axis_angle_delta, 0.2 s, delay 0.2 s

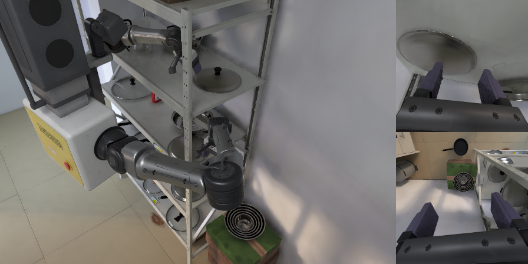R 337 -394 639, 0 0 -100, 0 100 0, 94. L 545 -84 856, 45 -3 -89, 8 100 0, 64. Base. Camera -324 -844 1484, 58 48 -66, 65 -76 1

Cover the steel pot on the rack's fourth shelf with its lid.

right position: 0.0 0.0 0.0
left position: 3.9 -3.2 1.2; rotation: -0.13 -0.85 -0.51 16.6
base: 0.0 0.0 0.0
